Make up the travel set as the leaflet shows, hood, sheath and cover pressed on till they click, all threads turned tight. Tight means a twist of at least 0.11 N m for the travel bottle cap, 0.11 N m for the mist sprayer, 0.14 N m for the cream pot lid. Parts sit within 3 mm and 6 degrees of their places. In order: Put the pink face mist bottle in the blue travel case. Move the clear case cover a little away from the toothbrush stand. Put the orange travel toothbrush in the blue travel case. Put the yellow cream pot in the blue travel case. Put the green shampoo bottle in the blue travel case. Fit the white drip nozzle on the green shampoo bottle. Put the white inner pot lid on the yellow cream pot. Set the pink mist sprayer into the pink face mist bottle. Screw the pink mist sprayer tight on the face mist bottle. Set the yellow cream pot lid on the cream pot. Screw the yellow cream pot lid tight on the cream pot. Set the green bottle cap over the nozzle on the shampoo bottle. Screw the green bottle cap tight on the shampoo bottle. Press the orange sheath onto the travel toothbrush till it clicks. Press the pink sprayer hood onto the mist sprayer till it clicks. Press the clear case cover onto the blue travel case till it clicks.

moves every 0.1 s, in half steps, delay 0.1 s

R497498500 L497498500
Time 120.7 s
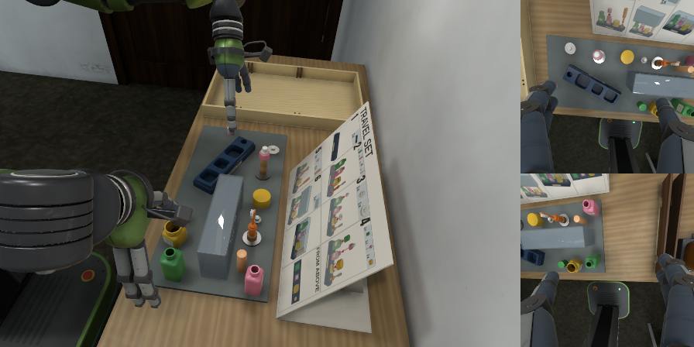C545 R468613320516598513491515402126t500425646i512574647m488574647e372564312 L492612413515599498488500401126t500575645i512426647m488426647e399554432

B503502500
B510509500
B521518499
B531526499
B538532499
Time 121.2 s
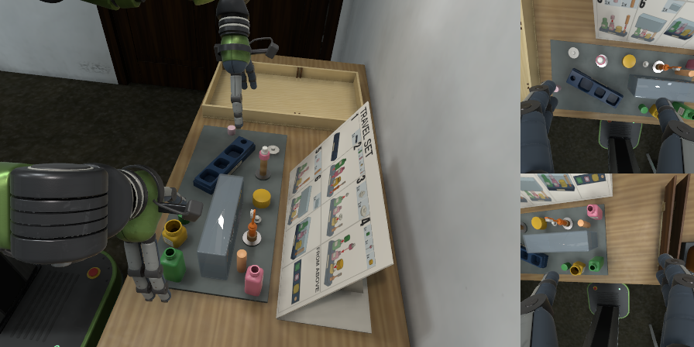C545 R473612322517598514491515402126t500425646i512574647m488574647e376564315 L497611416515599499488501401126t500575645i512426647m488426647e404554435

B543537499
B546539498
B546538498
B542535499
B536531499
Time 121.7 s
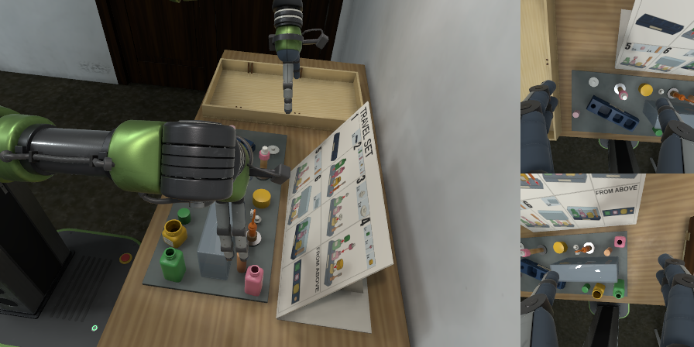C545 R500613340516598513491515402126t500425646i512574647m488574647e401564331 L525613434514599498488500401126t500575645i512426647m488426647e429554450

B528524499
B519516499
B509507500
hold
hold
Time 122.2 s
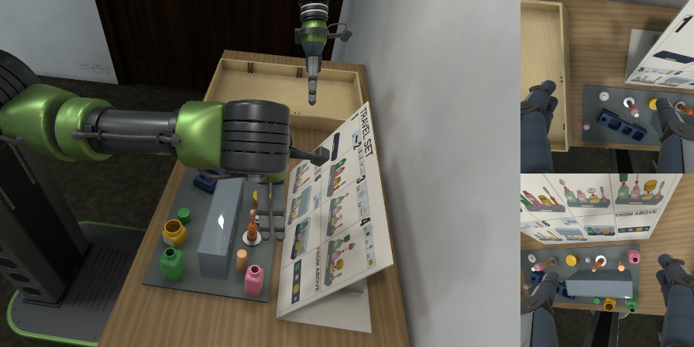C545 R512613348516598513490515402126t500425646i512574647m488574647e415565341 L537613441514599498488500401126t500575645i512426647m488426647e443555460

hold
hold
hold
hold
hold
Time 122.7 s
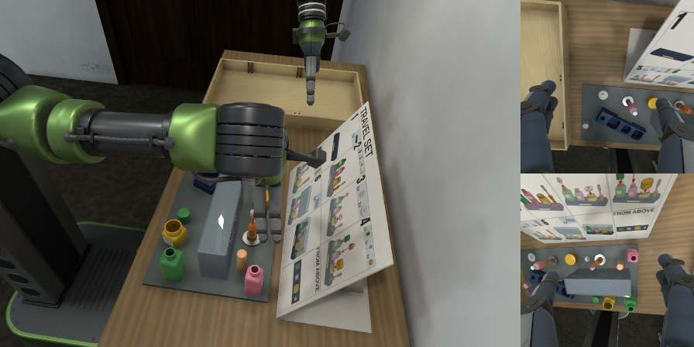C545 R511613347516598513490515402126t500425646i512574647m488574647e415564340 L537612440514599498488500401126t500575645i512426647m488426647e444554460

hold
hold
hold
hold
hold
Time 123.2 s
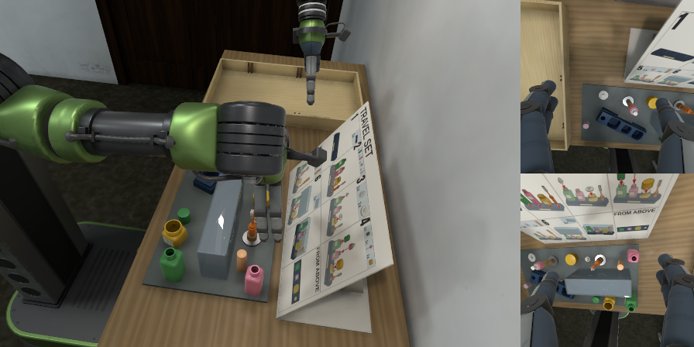C545 R511612347517598513490515402126t500425646i512574647m488574647e415564340 L536612441515599498488500401126t500575645i512426647m488426647e444554460

hold
R496504499497482487500t500506500i500494500m500494500 L470500511497498495500
R491508495493464474500t500512500i500488500m500488500 L435498522493494486500
R486516491486438457500t500511500i500489500m500489500 L389500538488490480500
R485520487476418447500t500511499i500490499m500490499 L354498548485488474500
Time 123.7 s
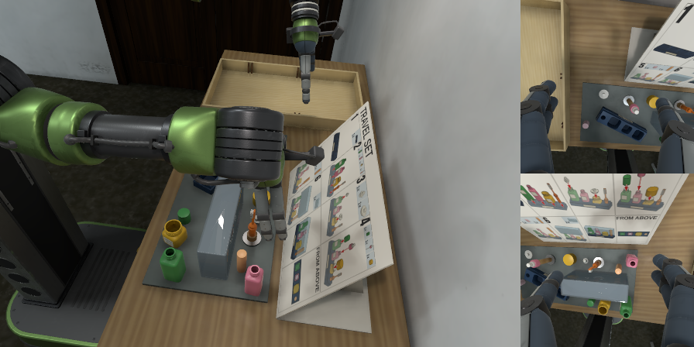C545 R511614347523596513503513401114t500434646i512565647m488565647e414565340 L532613443518598496489498401126t500575645i512426647m488426647e439558461

R483526486466404444500t500511499i500489499m500489499 L332498559483486473500
R485528487455398448500t500511500i500489500m500489500 L326498561482486475500
R487530487445396457500t500512500i500488500m500488500 L324500560484484479500
R489532488437394469500t500513500i500487500m500487500 L327500560484484484500
R490532487430394481500t500512500i500488500m500488500 L327500560486482491500
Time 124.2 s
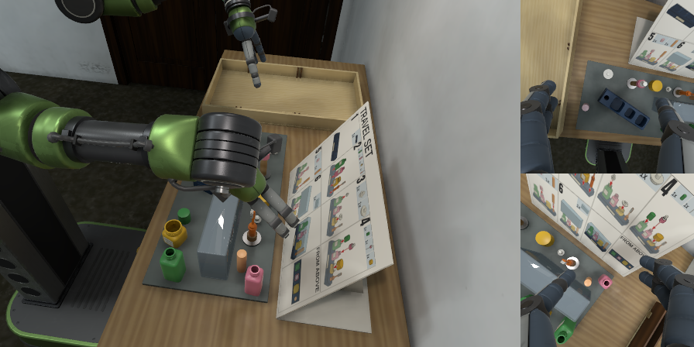C545 R509619344547587511562476426081t500451646i512548647m488548647e409568342 L499612454536593488498488401126t500575645i512426647m488426647e400576463

R489532485428394490500t500512500i500488500m500488500 L334500557487484497500
R489530485426394496500t500504500i500497500m500497500 L357500548487486500500
R487530484426394499500t500517497i500487498m500487498 L390500536490488502500
R490530484430392507500t500502500i500499500m500499500 L433500522
R491532482433390515500t500516496i500487498m500487498 L465500510
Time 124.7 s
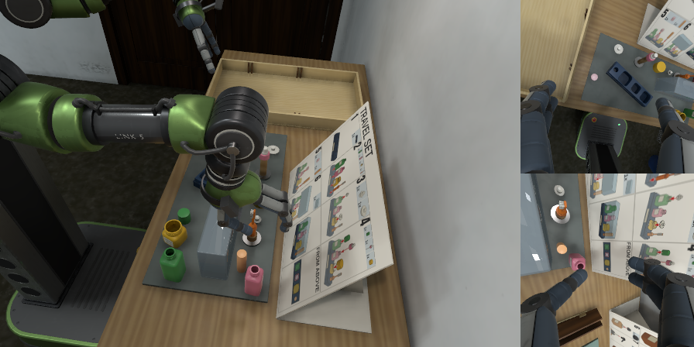C545 R507626340548588503588452505047t500469644i512533646m488533646e410568346 L471612464539591484508479402126t500575645i512426647m488426647e371577455

R494530482443388528500t500497501i500501501m500501501 L486500504
R494530482453388539500t500496501 L494500501500500500500
R493528484465390549500i500504501m500504501
R493524484477394553500
R493520486488410550500 L497498500
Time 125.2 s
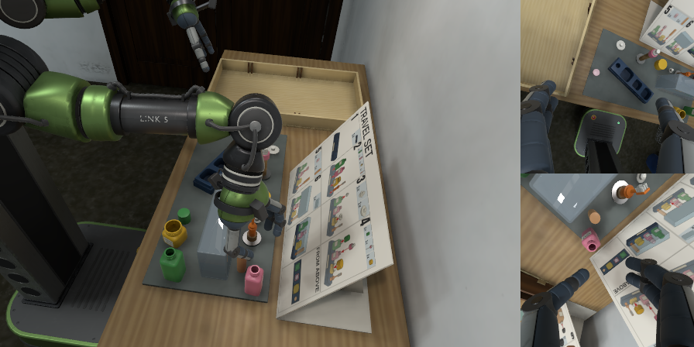C545 R506633337525597501560484579048t500467645i512532647m488532647e415565350 L468613465539591484509479403126t500575645i512426647m488426647e368576453

R495514488495430540500
R495508491498458527500
hold
R496500499
hold
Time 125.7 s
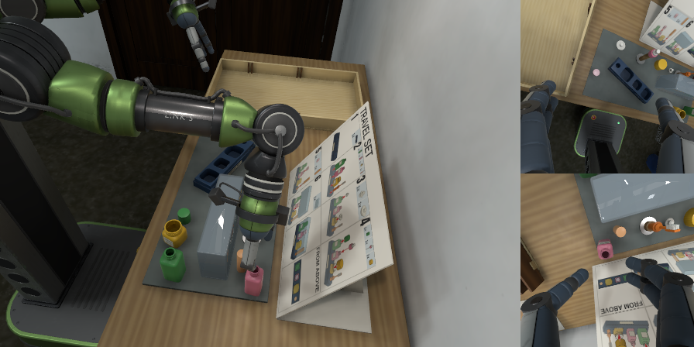C545 R505635335501600503528497596049t500466645i512532647m488532647e424559350 L468613465539591484509479403126t500575645i512426647m488426647e368576453

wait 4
L497498500
hold
hold
R497502500 L497504500
R497516500e500518500 L497518500e502518501
R497534500e501536498 L497536500e502536501
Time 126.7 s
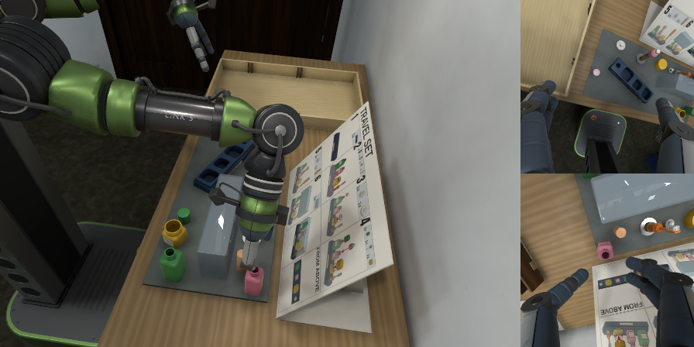C545 R504636335501600503528497596049t500466645i512532647m488532647e425559350 L468613465539591484509479403126t500575645i512426647m488426647e368576453

R497552500e501550498 L497552500e502552501
R498558499e503554500 L498558499e502556501
R498556499e503554500 L498556499e502556501
R498544499e500552500 L498546499e502552501
hold
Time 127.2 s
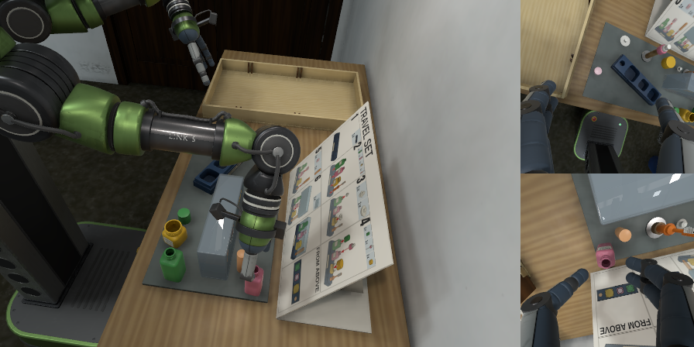C545 R504646335501600503527497596049t500466645i512532647m488532647e425567351 L468623465539591484509479403126t500575645i512426647m488426647e368585453

R497510500
hold
L497500500
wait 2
R500522500501494498500
R500546500501488498500t500509498i500493499m500493499
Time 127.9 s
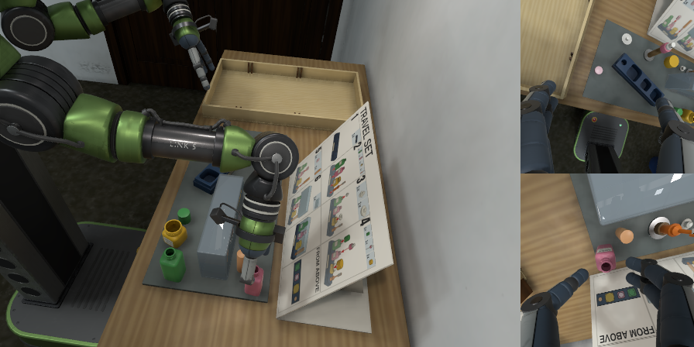C545 R504648335501600503528497596049t500466645i512532647m488532647e424572351 L468626465539591484509479403126t500575645i512426647m488426647e368589453

R500560500t500503500i500497500m500497500
R500554500500492500500t500512497i500490498m500490498
R499536502t500498501i500501500m500501500
hold
R497506500i500504501m500504501
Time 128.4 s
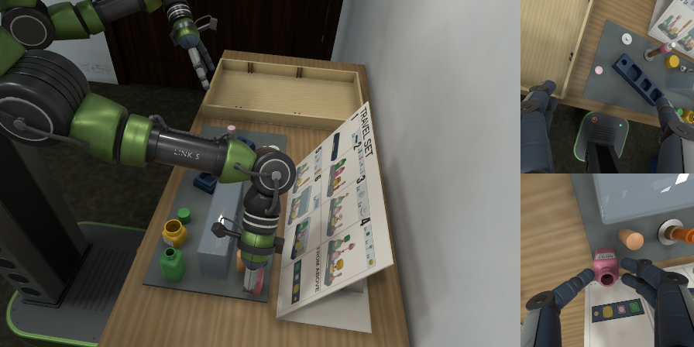C545 R505658335501600504522496598034t500475644i512525645m488525645e428569351 L468626465539591484509479403126t500575645i512426647m488426647e368589453

hold
hold
hold
Rt500505500i500495500m500495500
hold
Rt500505500
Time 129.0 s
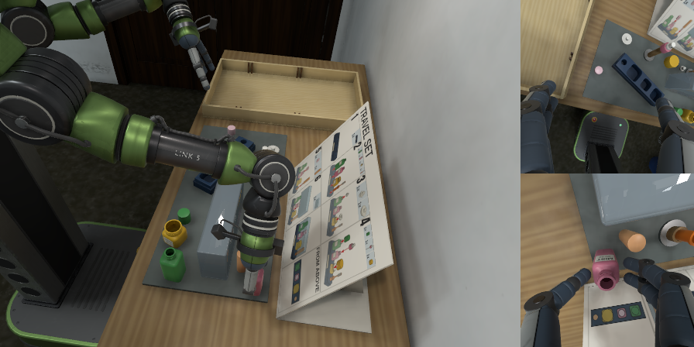C545 R505659335501600504522496598041t500470645i512528646m488528646e428569351 L468626465539591484509479403126t500575645i512426647m488426647e368589453

Rt500505500i500495500m500495500
Rt500505500
R497496500t500502500i500495500m500496500
R497480500t500502499i500499499m500499499
R499458502500502497500t500506498i500496499m500496499
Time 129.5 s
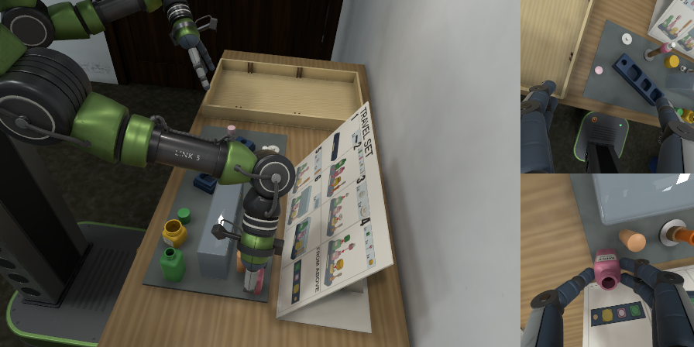C545 R505659335501600504522496598030t500476646i512523647m488523647e428569351 L468626465539591484509479403126t500575645i512426647m488426647e368589453

R495426506500508490500t500511496i500493498m500493498
R492398516501518480500t500511497i500492498
R482384532505538460500i500491498m500492498
R475382549509556442500
R469400563518570434500
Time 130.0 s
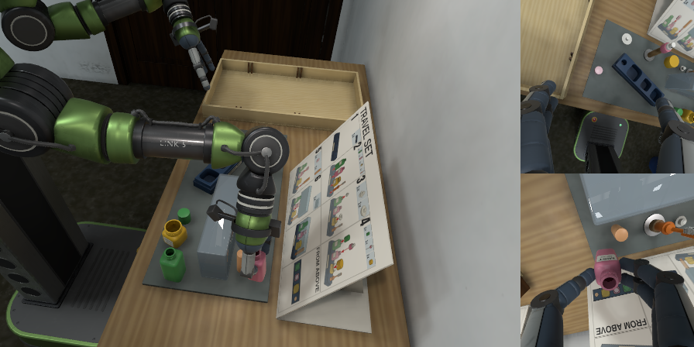C545 R505644338511599503530493595028t500478645i512523646m488523646e418576351 L468626465539591484509479403126t500575645i512426647m488426647e368589453

R468418570529576433500
R467438574542580439500
R469454578552582449500
R468466583565582462500
R469476585570580475500
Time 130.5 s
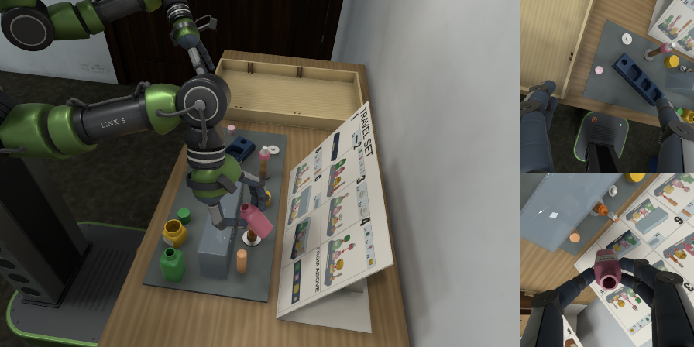C545 R500628352554584504562456565028t500477645i512523647m488522646e396586353 L468626465539591484509479403126t500575645i512426647m488426647e368589453

R470484587577580488500
R470492590578580499500
R472498591579578511500
R472504591579578521500
R473508589575578528500
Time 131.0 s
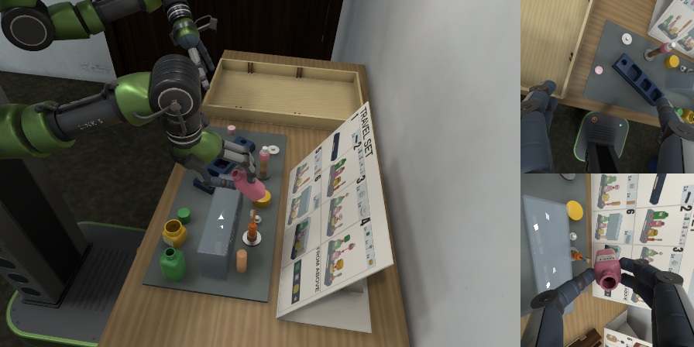C545 R495625370566574509575434495028t500477645i512523647m488522646e387589353 L468626465539591484509479403126t500575645i512426647m488426647e368589453

R473512589573580534500
R473516589569582539500
R473520592564584542500
R473524592557586547500
R475528591549588551500
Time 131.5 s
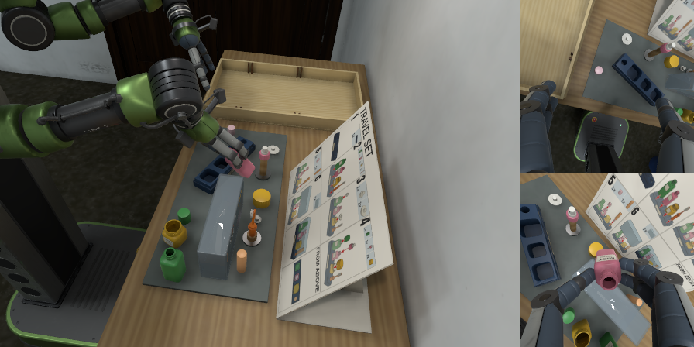C545 R490627388555583512562469428028t500477645i512523647m488522646e386589354 L468626465539591484509479403126t500575645i512426647m488426647e368589453

R476530589539590553500
R476534589531592554500
R476538589521596556500
R476542589511596556500
R477548587502596554500
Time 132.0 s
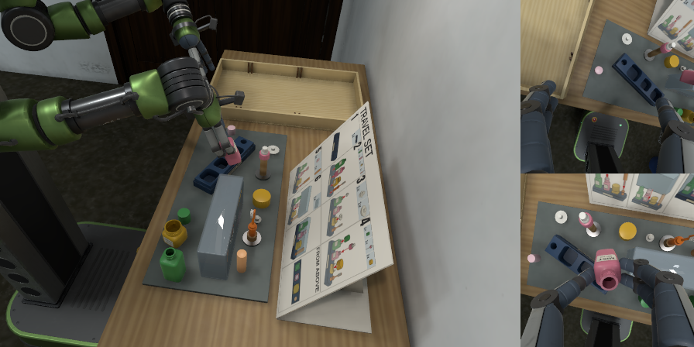C545 R485634406529595508509506401028t500477645i512523647m488522646e388588357 L468626465539591484509479403126t500575645i512426647m488426647e368589453

R480554582495590547500
R484558564492572535500
R487556544494550523500
R491540524
R494520511499512504500
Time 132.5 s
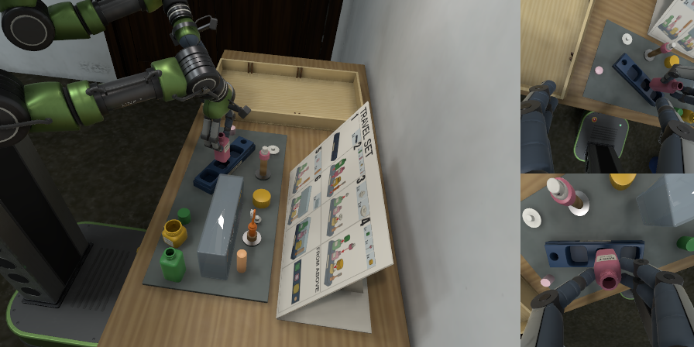C545 R481646421500600498453498412028t500477645i512523647m488522646e396585366 L468626466539591484509479403126t500575645i512426647m488426647e368589453

hold
hold
hold
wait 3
R498498496
hold
